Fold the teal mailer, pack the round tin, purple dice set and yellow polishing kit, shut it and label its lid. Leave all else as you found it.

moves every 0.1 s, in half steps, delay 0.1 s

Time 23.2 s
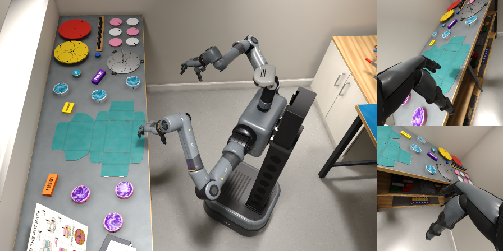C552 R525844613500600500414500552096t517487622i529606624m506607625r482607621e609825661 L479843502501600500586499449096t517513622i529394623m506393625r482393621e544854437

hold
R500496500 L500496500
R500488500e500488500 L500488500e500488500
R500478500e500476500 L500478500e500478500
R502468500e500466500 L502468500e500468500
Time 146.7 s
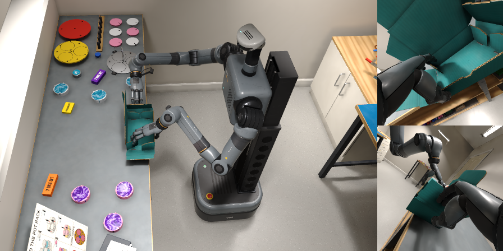C552 R454862572504587451508451413039t517518623i526574624m506573624r485576621e529841646 L472871520498600499599502512096t522487623i532371608m506361605r480370605e563863477

R504536456531494501500 Lt500500499
R501524471536498505500i500501500
R500526482538500505500
R498540481538500503500
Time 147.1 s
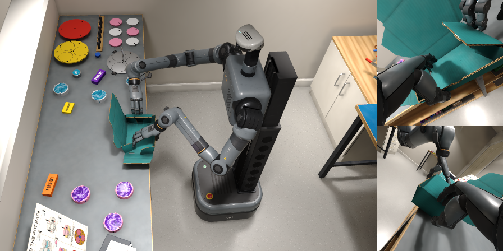C552 R454866565503596472513472405042t517518623i526577624m506576624r485576621e524838642 L472874520505600501599495512096t522486622i532371608m506377614r480370605e563863478

R493558478540500503500
R489570479543500502500i500496501
R490506498500500498500i499493501 L490506498
R488510507490500498500 Lt501497499
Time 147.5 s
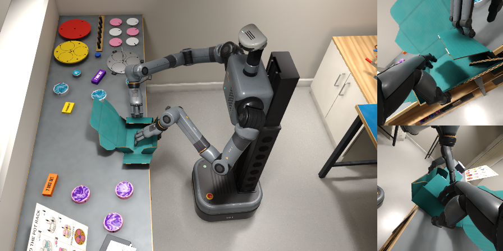C552 R454866560500600490514491401042t517518623i526577623m506575624r485576621e518833638 L474874520504600501599495512096t522489622i532371608m506377614r480370605e563863478

Ri500497501
Ri500500501 Lt500497499
R508494500i500501500m500501501 L506496499
hold
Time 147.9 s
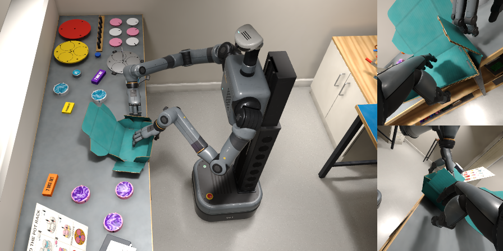C552 R452867561501599486514486402041t517518623i526574625m506576624r485576621e519835639 L472875520506600501599494512094t522485621i532371608m506377614r480370605e562864478

hold
Rm500499500
hold
R503498497
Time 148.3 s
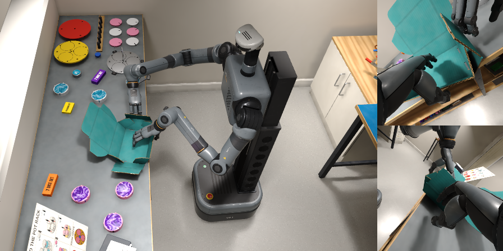C552 R452867562501599486514486402042t517518623i526575625m506576625r485576621e519834639 L472875521506600501599494512094t522485621i532371608m506377614r480370605e562863478

Rt500499500i500502500m500502499r500501500 L503500497t496502502i500502502m500501501r500502502
Rt500493500i501507500m500507499r499507500 L503500486500504508500t495499503i499506505m500504504r501505504
Ri501508500m500508500 L505500472500510518500t496501502r501505504
R500500500 L509498463498514524500t498522499i499506504m500505503r501505504
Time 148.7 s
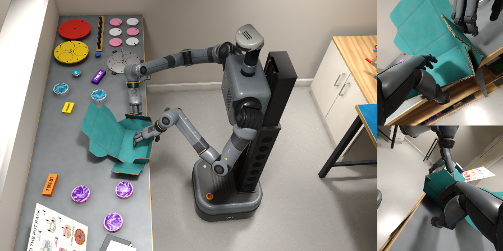C552 R453867561501599486514486402049t517514624i527579625m506580624r484580621e519834639 L472875519501600501600499509092t518486624i531375611m506379617r480373608e564864477

Rr500502500 L509498461500514525500t500531496i499506504m500506504r501505504
Rt500499500r500501500 L509498463500514525500m500506503r501505504
L507498463498514524500t500511498i500504503m500505503r501505504
L507500463498514524500t500501501i500503503m500505503r501505503
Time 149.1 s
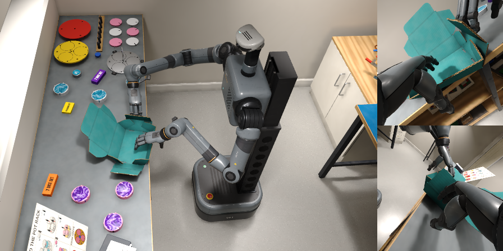C552 R453867561501599486514486402056t517511623i527583625m506583625r484583621e519834639 L473874510483598501598517499096t517514621i530382616m506386621r481380613e577864468

R498498500 L506500465500514525500t500497502i500504503m500505503r501505503
R496462493500502500500 L506500475500510516500t500494502i499505503m500505502r500505503
R489414485 Li499506504m500505502r500504503
R483390484502502500500 Li499505503m500505501r500504503
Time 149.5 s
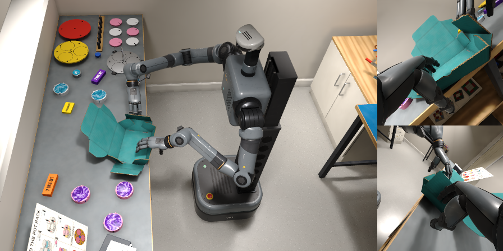C552 R452861560501599486513486402057t517510624i527583625m506583625r484583621e518833639 L474874504469595503595531490096t517511622i530387619m506392624r481386617e589861462

R484388482 Li499507503m500505500r500504503
R490402473502508499500 Li499507503m500504500r501505503
R497424460502518499500 Lm500505500r501506502
R513468437505532497500 Lm500505500r501506501
